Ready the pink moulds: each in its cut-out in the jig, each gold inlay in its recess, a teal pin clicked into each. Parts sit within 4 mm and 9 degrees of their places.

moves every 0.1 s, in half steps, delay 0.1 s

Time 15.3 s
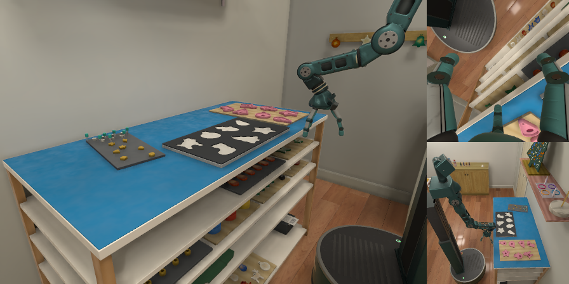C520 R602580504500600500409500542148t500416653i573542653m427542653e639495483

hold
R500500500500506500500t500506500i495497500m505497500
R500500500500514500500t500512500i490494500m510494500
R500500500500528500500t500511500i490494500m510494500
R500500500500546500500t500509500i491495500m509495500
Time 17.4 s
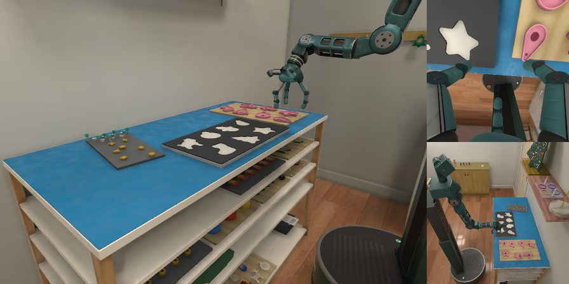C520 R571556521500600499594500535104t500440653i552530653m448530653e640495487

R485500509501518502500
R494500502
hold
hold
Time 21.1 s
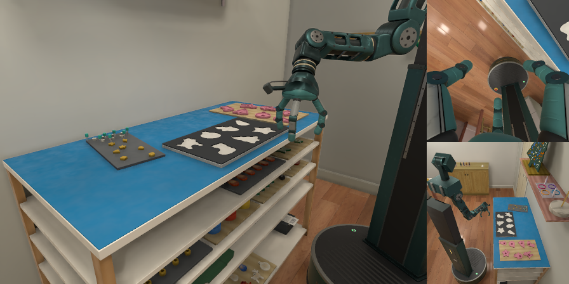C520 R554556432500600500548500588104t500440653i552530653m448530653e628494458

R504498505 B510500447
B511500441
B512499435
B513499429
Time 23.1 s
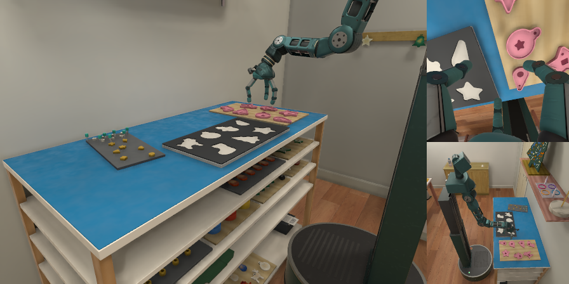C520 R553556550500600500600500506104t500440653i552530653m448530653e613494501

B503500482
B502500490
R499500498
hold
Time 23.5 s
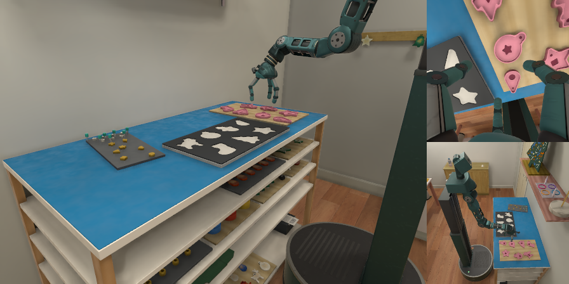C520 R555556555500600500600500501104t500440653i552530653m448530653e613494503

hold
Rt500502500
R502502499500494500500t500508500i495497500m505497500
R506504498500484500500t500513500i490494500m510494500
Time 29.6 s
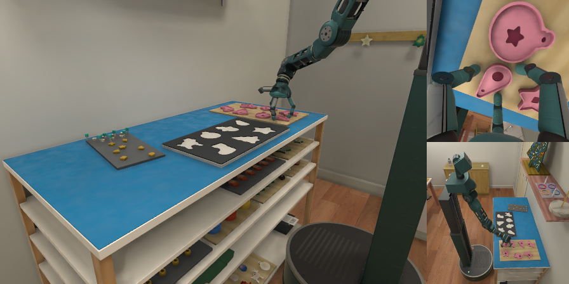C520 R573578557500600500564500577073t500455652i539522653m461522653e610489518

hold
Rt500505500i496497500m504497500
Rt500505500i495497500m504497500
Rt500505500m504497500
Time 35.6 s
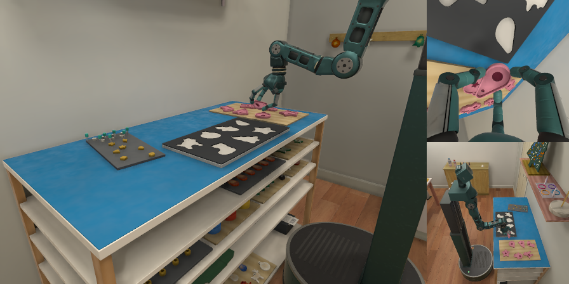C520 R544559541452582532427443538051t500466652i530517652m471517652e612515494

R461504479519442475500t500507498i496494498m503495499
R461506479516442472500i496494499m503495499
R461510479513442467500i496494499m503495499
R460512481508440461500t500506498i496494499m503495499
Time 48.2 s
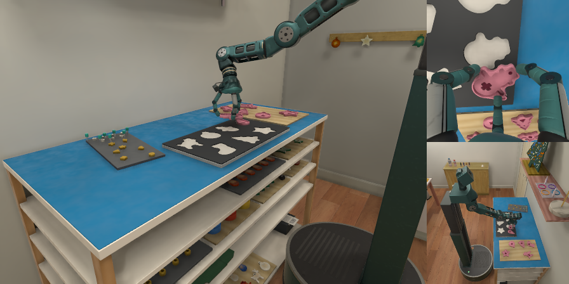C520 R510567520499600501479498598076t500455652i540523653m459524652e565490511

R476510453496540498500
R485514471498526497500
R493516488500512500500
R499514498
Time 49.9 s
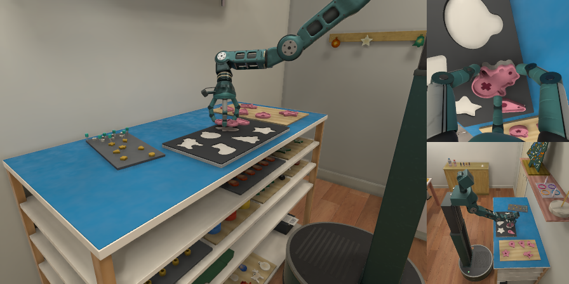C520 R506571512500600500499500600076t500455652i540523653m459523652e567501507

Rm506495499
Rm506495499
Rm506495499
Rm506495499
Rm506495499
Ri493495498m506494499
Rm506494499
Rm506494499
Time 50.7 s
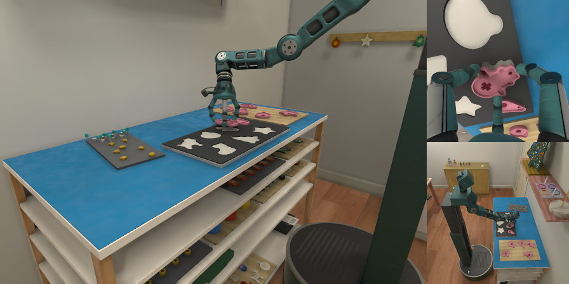C520 R506571512500600500499500600076t500455652i540523652m459524652e567501507

Rm506494499
Ri494496499m506494499
R500504500i494496499m506494499
R503510500i494496499m506494499
R503514500500498500500i494496499m506494499
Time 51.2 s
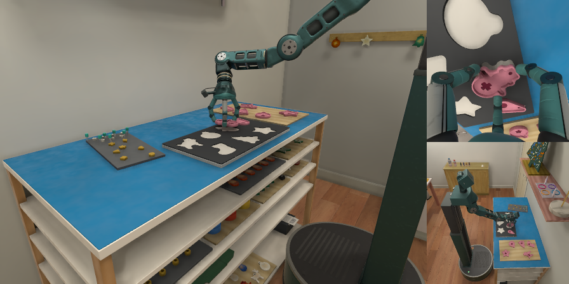C520 R506572512500600500499500600076t500455652i539523652m459523652e567500507

R501514502i494496499m506494499
R498512501i494496499m506494499
R500512500i494496499m506494499
R500510500i494496499m506494499
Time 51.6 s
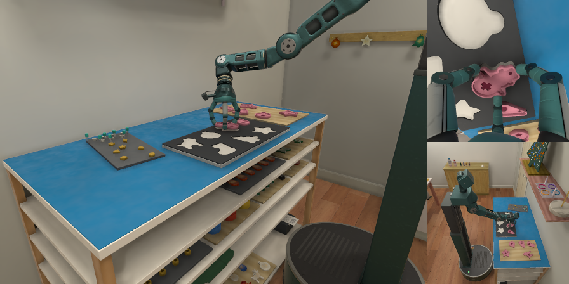C520 R507575512500600500498500600076t500455652i539523652m459523652e566499508

R500508500t500505499i495496499m505495499
Rt500502500i498499500m502498500
Rt500499500i501500500m499500500
Rt500499500
Rt500498500i501501500m498501500
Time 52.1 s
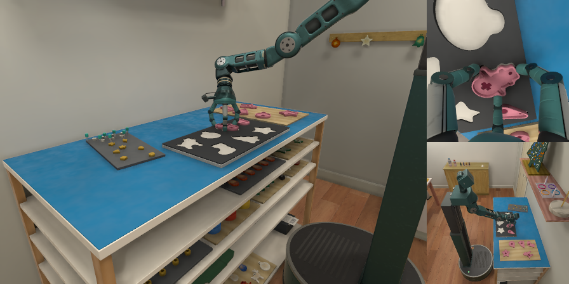C520 R507576512500600500498500600078t500453653i541524652m458524652e565498508

Rt500498500i502501500m498501500
Rt500496500i504502500m496502500
Rt500496500m497502500
Rm499501500
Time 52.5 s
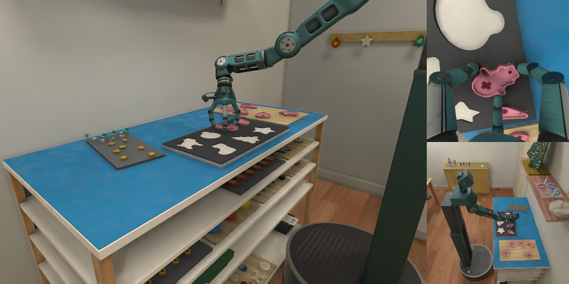C520 R507576512500600500498500600085t500450653i544525652m455526653e565498508

hold
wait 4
R500490500t500498500i502501500m498501500
R501480502
R506468508500502500500
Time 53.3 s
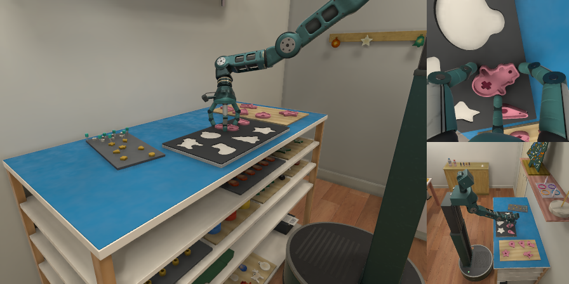C520 R506575512500600500498500600088t500447653i545526652m455526653e566500508

R513464517500506500500
R531472537500514500500
R547484557499522498500
R564494577499528498500
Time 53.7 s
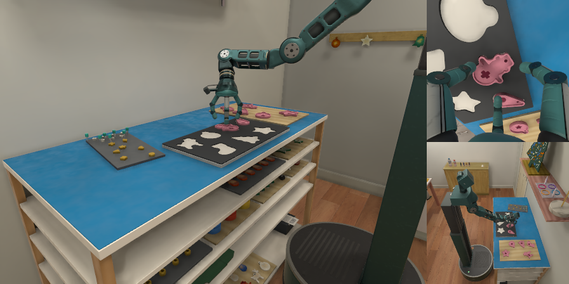C520 R511568518500600500506500600090t500447653i546527652m453527652e574506510

R578500591500532500500
R588502594500536500500
R589500593500536500500
R593500587502536499500
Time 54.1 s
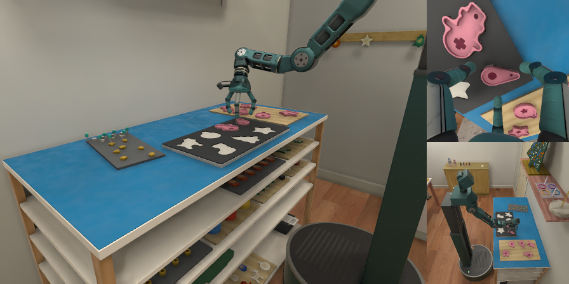C520 R528568537500600500531501595091t500447653i546527652m453527652e589514516

R596500585502536499500
R598500581502536499500
R600500580499536498500
R600500574499536498500
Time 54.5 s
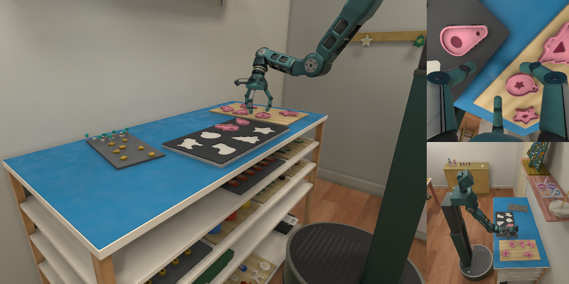C520 R550568556500600500555500583091t500447653i546527652m453527652e602518520

R602500570502536499500
R604500566502536499500
R603500562502534499500
R598500555502534499500
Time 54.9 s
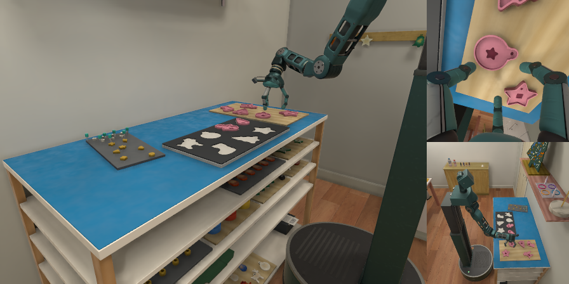C520 R572568571499600499576501565091t500447653i546527652m453527652e613519523

R589502547500530497500
R568508533500524497500
R547514522502516499500
R524518512502508499500
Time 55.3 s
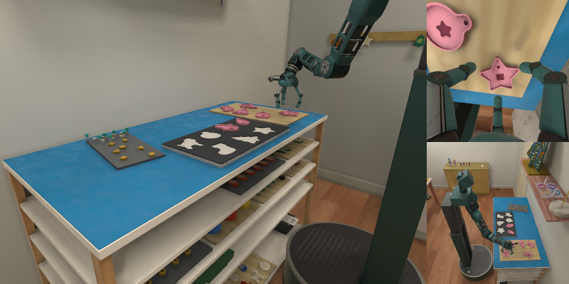C520 R590569580500600500587500549091t500447653i546527652m453527652e619519524

R508518504
R500512500
R500504500500500500500
hold
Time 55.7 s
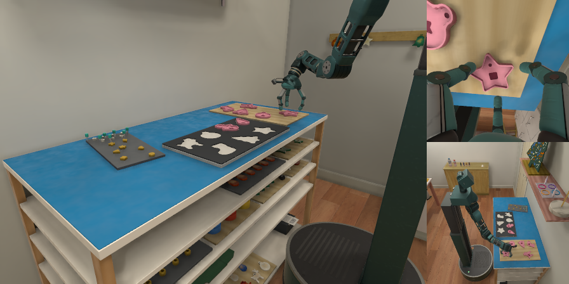C520 R592572581500600500588500547091t500447653i546527652m453527652e620519524

hold
hold
R498504501
R498510501
R498520501
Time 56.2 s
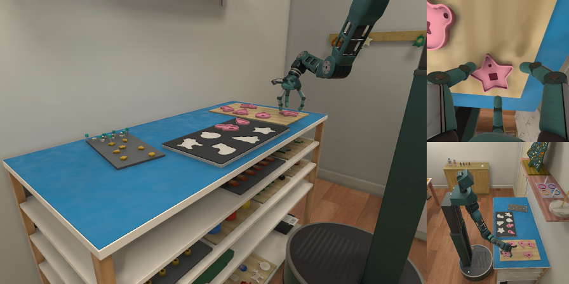C520 R592573581500600500588500547091t500447653i546527652m453527652e619519524

R500524503500498500500
R501520502
R500514500
hold
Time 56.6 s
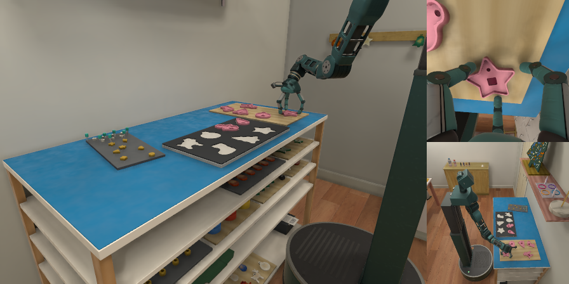C520 R592577581500600500588500547091t500447653i546527652m453527652e619519525

hold
Rt500503500i497498500m502499500
R500500500t500505500i495497500m504498500
Rt500505500
Rt500505500i496497500m504498500
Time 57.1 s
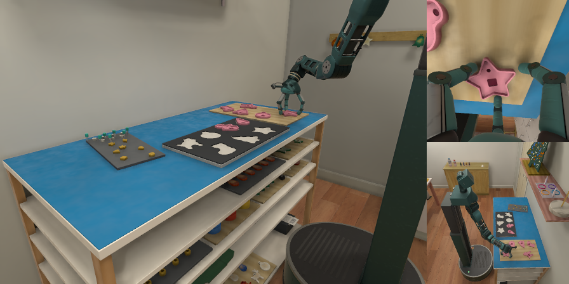C520 R592578581500600500588500548083t500451653i542524652m456525652e619519524

Rt500505500i496498500m504498500
Rt500505500i496498500m504497500
Rt500505500i496498500m504497500
Rt500501500i496498500m504497500
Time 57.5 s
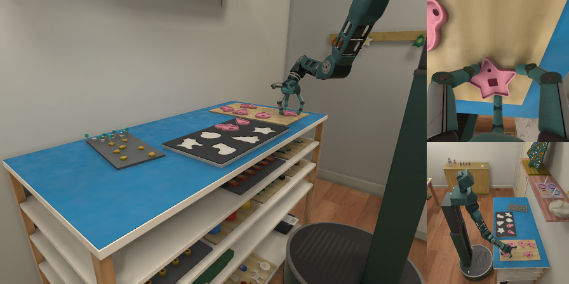C520 R592578581500600500588500547073t500456653i538522652m460523653e619519524

Rt500501500i499499500m501499500
Rt500505499i495497499m506497499
Rt500508499i492496499m508495499
hold
Ri492495499m509495499
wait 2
R500490500
R500478500
R496464495500502500500
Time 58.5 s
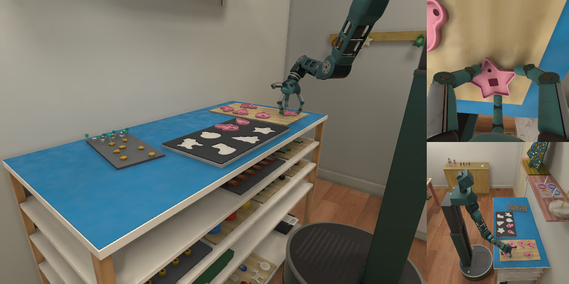C520 R592576581500600500588500547071t500457653i537521652m461522653e619519524

R492456486500504500500
R480464465500508500500
R466480443500512500500
R452492418500518500500
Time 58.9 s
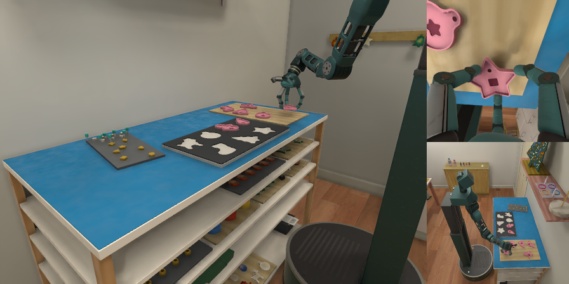C520 R588568576500600500590500543070t500457653i536521652m461522653e619522518

R441496401500522500500
R436500391500524500500
R433500387498524501500
R433500387498526501500
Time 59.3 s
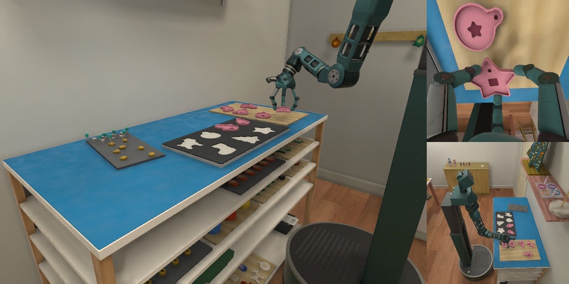C520 R575568554501600501596499528070t500457653i536521652m462522653e620528499

R434500389498526501500
R434500389498524501500i495496499m506495499
R434500389498524501500
R436500395498524501500i495496499m506495499
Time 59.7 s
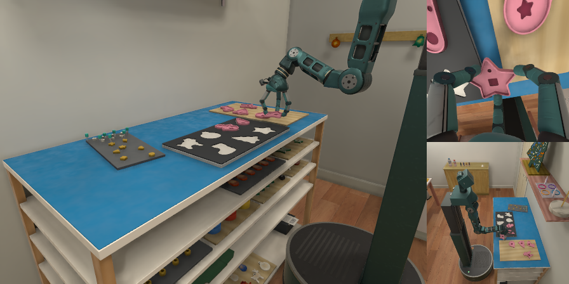C520 R561568530501600500600499510070t500457653i536521652m462522653e624529487

R443502403498522501500i495496499m506495499
R456504423498518501500i495496499m506495499
R468508446500512503500i495496499m506495499
R482514471498506501500i495496499m506495499
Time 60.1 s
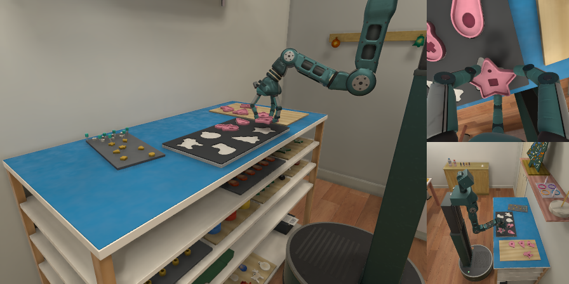C520 R550568512500600500600500495069t500457653i536521652m462522653e626529486

R494516489i495496498m506495498
R499510498i495496498m506494498
R500504500i495496499m506494499
Ri495496499m506494498
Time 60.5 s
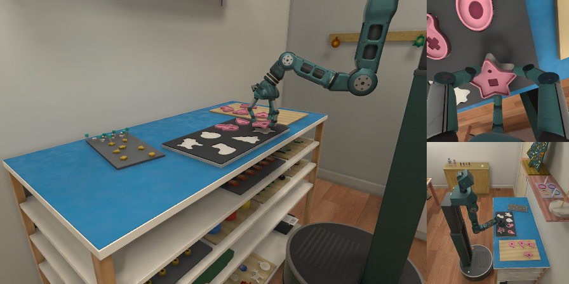C520 R548571509500600500600500493069t500457653i536521652m461522652e626529486

Ri495496500m506494499
Ri495496499m506494498
Ri495496499m506494499
Ri495496499m506494499
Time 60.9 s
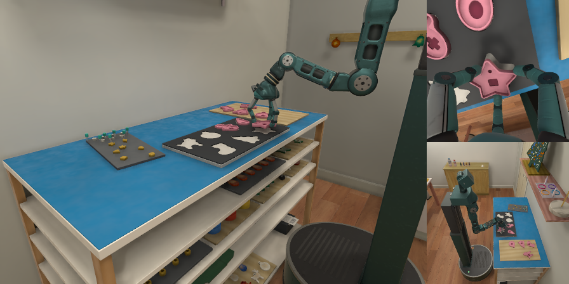C520 R548571509500600500600500493069t500458653i536521652m462522652e626529486

Ri496496499m506494499
Ri496496499m506494499
Ri496496499m506494499
Ri496496499m506494499
R500506500500498500500i496496499m506494499
R501512502500496500500i496496499m506494499
R501514502i496496499m506494499
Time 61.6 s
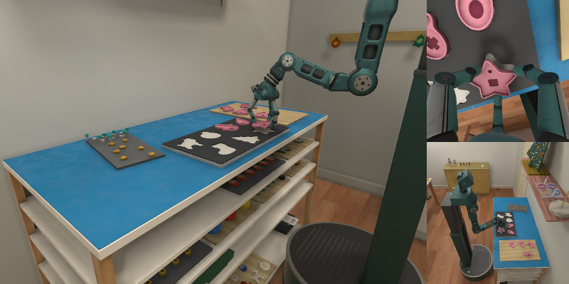C520 R548572509500600500600500495069t500458653i536521652m462522652e626529485

R500512500501498502500i496496499m506494499
R500512500i496496499m506494499
R500512500i496496499m506494499
R500510500i496496499m506494499
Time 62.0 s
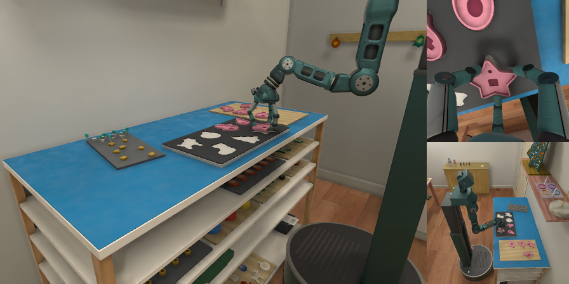C520 R548575509500600500600500496069t500458653i536521652m462522652e627529485

R500506500t500504499i497497499m504495499
Rt500502500i499499500m501498500
R500500500t500499500i501500500m499500500
Rt500498500i501501500m499501500
Rt500498500i502501500m499501500
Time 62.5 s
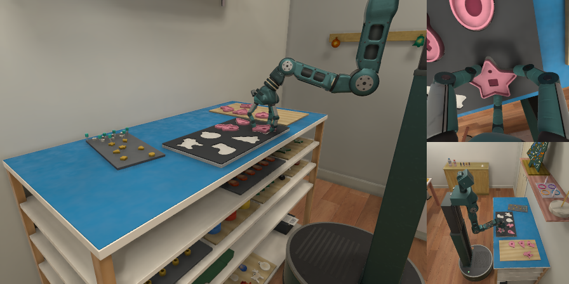C520 R548576509500600500600500496071t500457653i536521652m460523652e627529485

Rt500497500i502501500m498501500
Rt500494500i506503500m495503500
hold
Rm497502500
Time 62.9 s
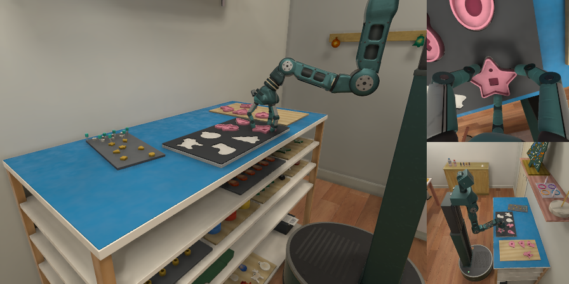C520 R548576509500600500600500496079t500452653i540523652m457525652e627529485

Rm501500500
hold
hold
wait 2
R500490500t500499500i501501500m499500500
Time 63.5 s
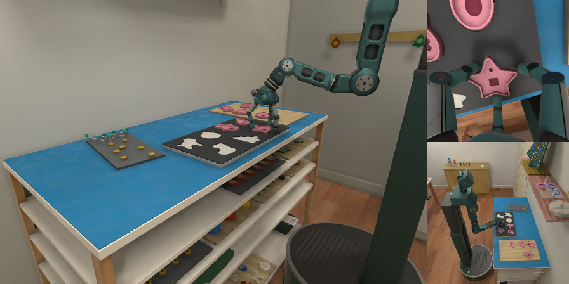C520 R548576509500600500600500496083t500450653i543525652m457525652e627529485

R501480502
R499470508
R496464518499502498500
R491470540499506498500
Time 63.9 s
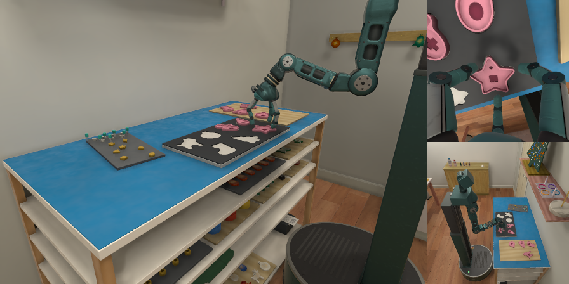C520 R548570511500600500600500495084t500449653i543525652m456525652e625529486

R485484565500510500500
R481494590500514500500
R476498607500516500500
R475500618502516499500
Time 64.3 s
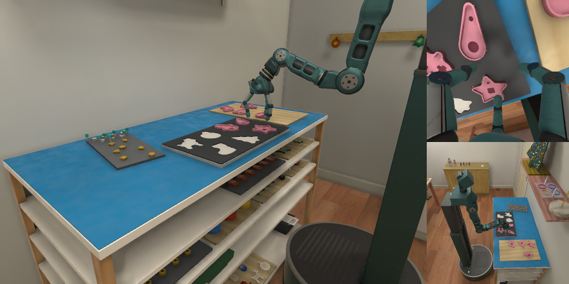C520 R544568529500600499599500486085t500449653i543525652m456525652e615528493

R475500618502518499500
R475500618503518500500
R475500618503518500500
R475498618501516502500
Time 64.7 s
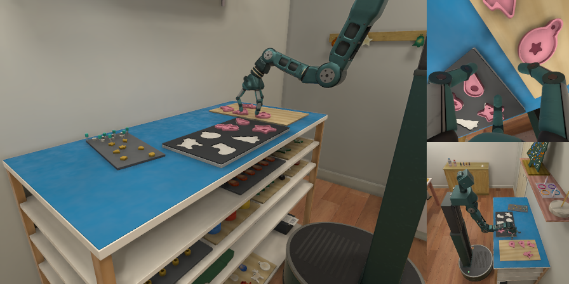C520 R539568555500600500596499473085t500449653i543525652m456525652e603523507

R475498618501516502500
R478500608501516502500
R478502596502514499500
R483508573502512499500
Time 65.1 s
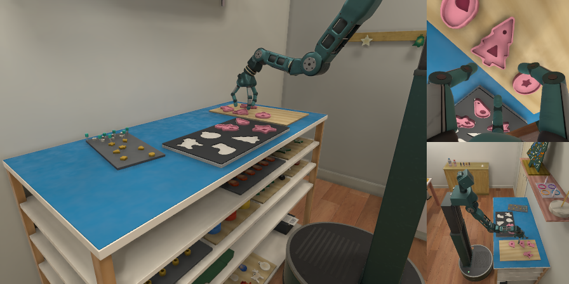C520 R534568579501600499592499462085t500449653i543525652m456525652e593513523

R489514549503508500500
R496518524
R498516507
R500510500
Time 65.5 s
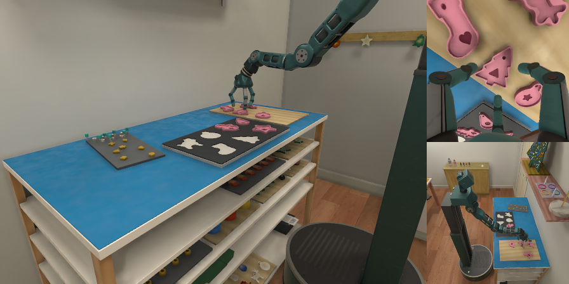C520 R533572586501600500591499458085t500449653i543525652m456525652e591508528

hold
hold
R500500500
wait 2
R500504500
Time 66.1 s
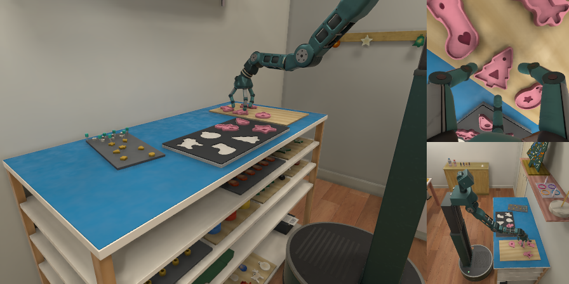C520 R533572586500600500591500458085t500449653i543525652m456525652e591508528

R500510500500502500500
R500520500
R500524500
R500520500
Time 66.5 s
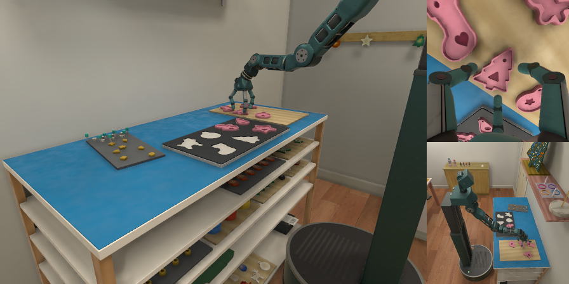C520 R533576586501600500591500458085t500449653i543525652m456525652e590508528

R500514500
R500508500
hold
hold
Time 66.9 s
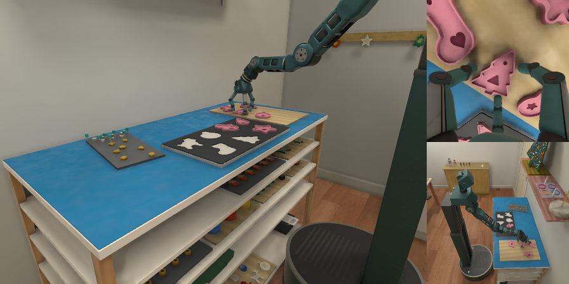C520 R533578586500600500591500458085t500449653i543525652m456525652e590508529

Rt500503500i498499500m502499500
Rt500505500i496498500m504497500
hold
Rt500505500i496498500m504498500
Rt500505500i496498500m504498500
Rt500505500i496498500m504497500
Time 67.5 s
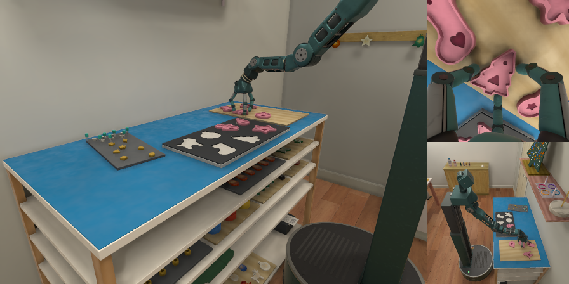C520 R533578586500600500591500458075t500455653i540523652m460523652e590508529

Rt500506500i496498500m504497500
Rt500501500i499500500m501499500
Rt500504499i495497499m505497499
Rt500506498i491495498m508495498
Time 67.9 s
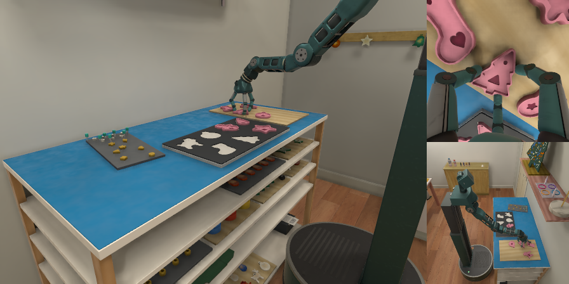C520 R533578586500600500591500458068t500459653i537522652m463521652e590508529

hold
Rt500507498i491495498m508495498
hold
Rt500506499
hold
R500498500
R500490500
R500480500
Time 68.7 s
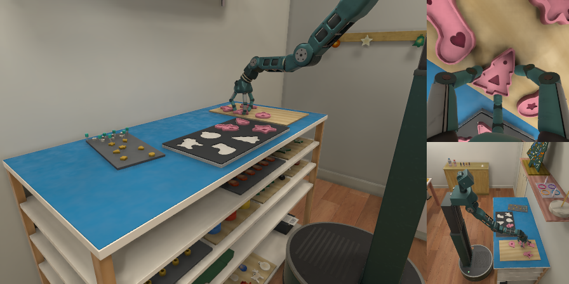C520 R533577586500600500591500458066t500460652i536521652m464521652e590508528

R499466496500498500500
R500458487500494500500
R499462466500486500500
R498476441500474500500
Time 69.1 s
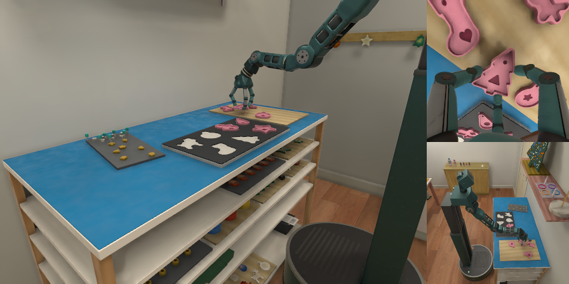C520 R532569582500600500593500462066t500460652i536521652m464521652e592511525

R496490412500462500500
R495498392499452498500
R494500381497448500500
R493500376497446500500
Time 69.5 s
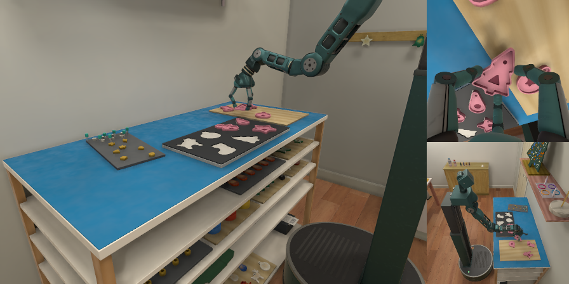C520 R531568561500600501600500495066t500460652i536521652m464521652e596518514

R493500374497444500500
R493500374500444500500
R495500375500444500500
R495500375497444500500
